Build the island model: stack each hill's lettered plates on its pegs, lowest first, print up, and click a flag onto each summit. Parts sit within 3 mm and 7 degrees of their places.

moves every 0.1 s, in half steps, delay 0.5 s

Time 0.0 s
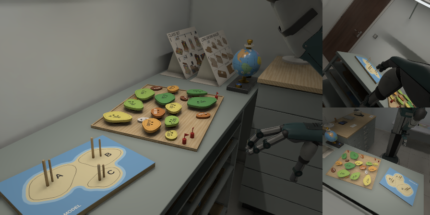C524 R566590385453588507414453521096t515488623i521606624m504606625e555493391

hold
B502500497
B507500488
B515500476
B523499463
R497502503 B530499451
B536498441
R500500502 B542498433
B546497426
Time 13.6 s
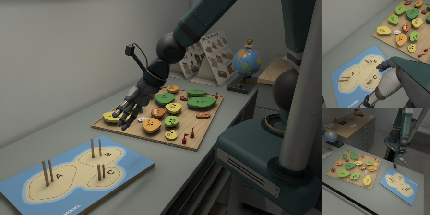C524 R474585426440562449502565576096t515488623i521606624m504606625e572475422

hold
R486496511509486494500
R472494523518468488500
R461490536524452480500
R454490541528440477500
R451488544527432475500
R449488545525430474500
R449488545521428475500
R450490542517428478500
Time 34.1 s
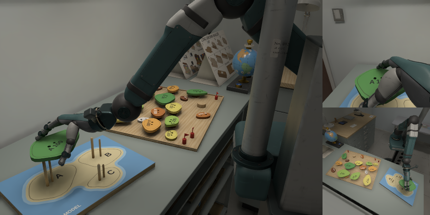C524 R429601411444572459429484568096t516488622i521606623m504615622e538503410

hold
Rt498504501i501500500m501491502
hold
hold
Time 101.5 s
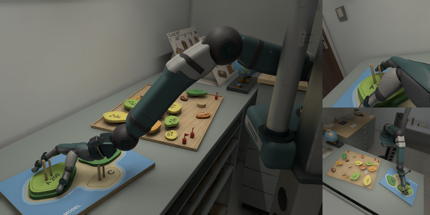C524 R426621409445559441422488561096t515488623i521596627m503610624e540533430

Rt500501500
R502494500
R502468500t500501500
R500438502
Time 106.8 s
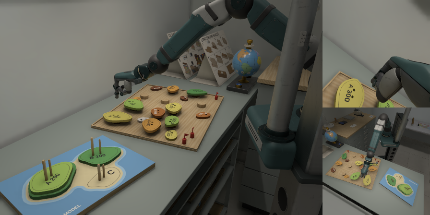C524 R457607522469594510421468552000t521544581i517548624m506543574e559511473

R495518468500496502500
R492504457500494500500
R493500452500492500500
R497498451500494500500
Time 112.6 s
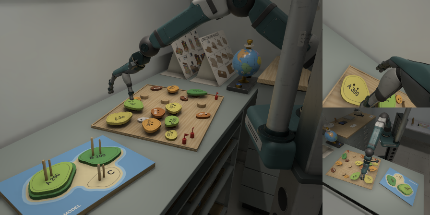C524 R463602517494600493417499556096t515489623i521604625m504606626e561508471

R490564482502494500500
R495560489
R499556494
R500552498
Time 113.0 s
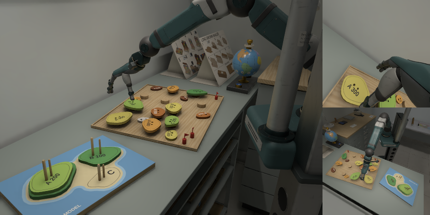C524 R462603516494600494417498556096t515488623i521606624m504607625e560508471

R500548500
R500530500
hold
hold
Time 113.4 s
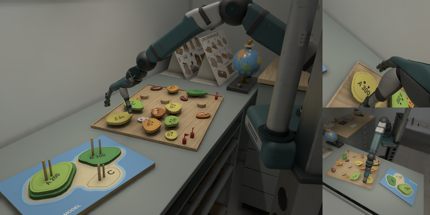C524 R460616512495600494415499552096t515488623i521606624m504607625e555515471

hold
Rt500505502i500497502m500494500
Rt500511502i500490502m500488500
Ri500490502
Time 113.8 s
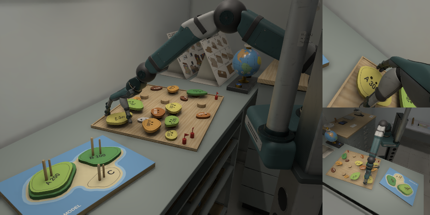C524 R460625512495600494415499552096t515488623i521606624m504607625e553520472

Rt500512500i500490500m500488500
Rt501503502i500504499m500501500
Rt501509502i500499500m500501500
Rt500515502i500494502m500497500
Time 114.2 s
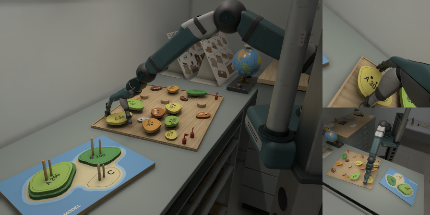C524 R460625512495600494415499552096t515489624i521605624m504603625e553520472

Rt500516502i500490502m500494500
Rt500516501i500488502m500491500
hold
Rt500516501
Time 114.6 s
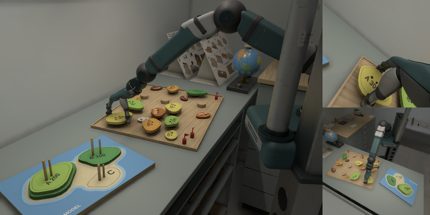C524 R460625512495600494415499552086t515496625i521599626m504596626e553520472

Rm501493500
Ri499491502
R500496498
R499476494
R497452486500498500500
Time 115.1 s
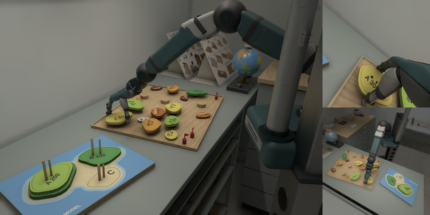C524 R460625512495600494415499552083t515499626i521597627m504595626e553520472

R488438466500494500500
R478436441500490500500
R468434415500484498500
R462430398500482500500
R461436384500480500500
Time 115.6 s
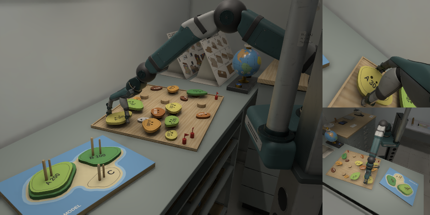C524 R460624511495600494415499552083t515498625i521598627m504595626e553519472

R461448376500480500500
R463468367500478500500
R468484364498478500500
R476496360498478500500
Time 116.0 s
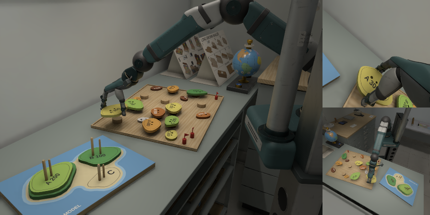C524 R456611500496600494411499546083t515498625i521597627m504594626e555512466

R482498358498478500500
R489500357500478500500
R494500360500478500500
R499500363500478500500
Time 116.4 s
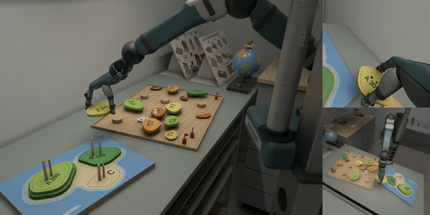C524 R449601476496600494405499533083t515498625i521597627m504594626e555507455

R503500370498480500500
R504500392498484500500
R502500419498488500500
R502498454
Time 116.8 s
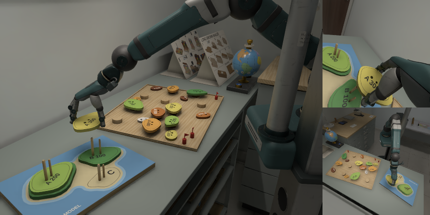C524 R445600448497600493402499517083t515498625i521597627m504594626e554507444

hold
R501498496
hold
hold
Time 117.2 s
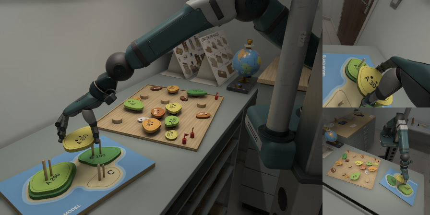C524 R446600423498600492400499504083t515498625i521597627m504594626e554507435

B501500494
B503500483
B505500469
R501500506 B508500457
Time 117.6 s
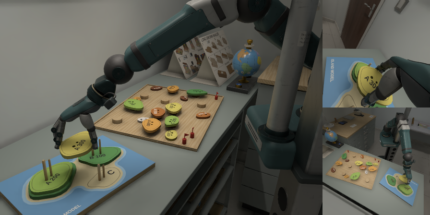C524 R446600417498600492400498501083t515498625i521597627m504594626e554507433

B510500446
B511499436
R500498502 B512499428
R500498502 B513499423
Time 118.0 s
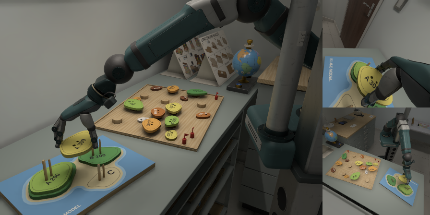C524 R446600420498600492400499503083t515498625i521597627m504594626e554507434

B514499420
B514499418
B515499418
B514499421
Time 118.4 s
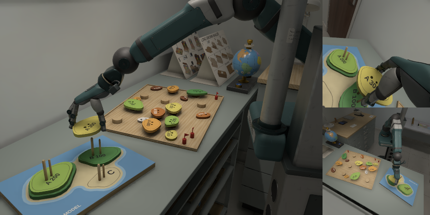C524 R448600450497600492401499517083t515498625i521597627m504594626e556507447

B513499426
B511499433
B510499442
B509499452
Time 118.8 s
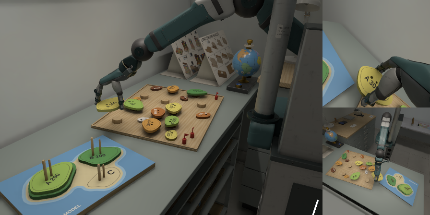C524 R459600493496600493408499539083t515498625i521597627m504594626e564507467

B507500464
R500500498 B504500477
hold
R497500497 B496500504
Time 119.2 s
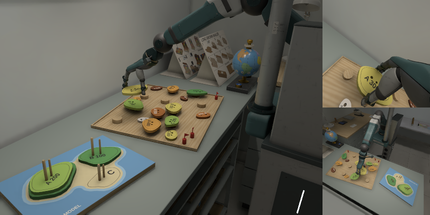C524 R478600531494600494418499557083t515498625i521597627m504594626e575507483

R500498498 B488500519
B479499533
R497498495 B470498547
B462498558
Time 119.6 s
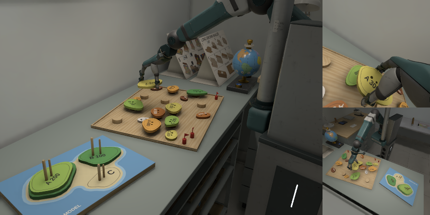C524 R491600549493600495425498566083t515498625i521597627m504594626e582507490

B456497566
R500500498501498498500 B451497574
B449496578
R500498498500500500500 B448496578
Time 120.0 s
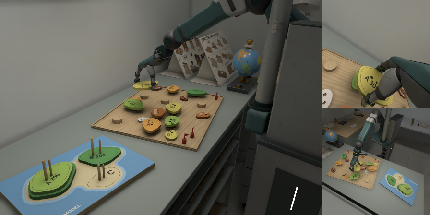C524 R483600540493600494422498563083t515498625i521597627m504594626e577507485

B451496576
B454497570
B459497562
R502500501 B465498552
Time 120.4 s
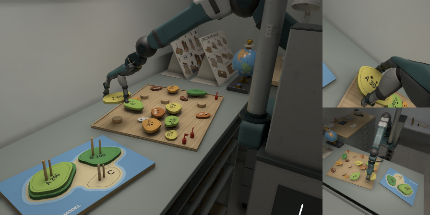C524 R457600498495600493412499547083t515498625i521597627m504594626e559507462

B473498541
R503498503 B482499526
R501498504 B492499512
R501498506
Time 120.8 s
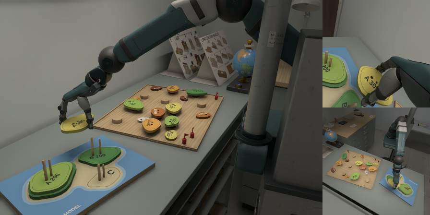C524 R435600443497600493404499527083t515498625i521597627m504594626e543507430

hold
hold
hold
hold
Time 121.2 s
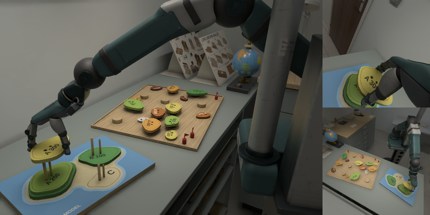C524 R429600410498600493401499514083t515498625i521597627m504594626e538507411

hold
hold
B500500500
hold
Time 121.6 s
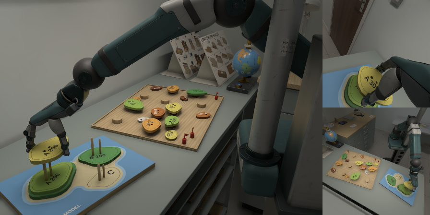C524 R429600410498600492401499514083t515498625i521597627m504594626e538507411

hold
hold
hold
R494510508499504504500
R489520515498506509500
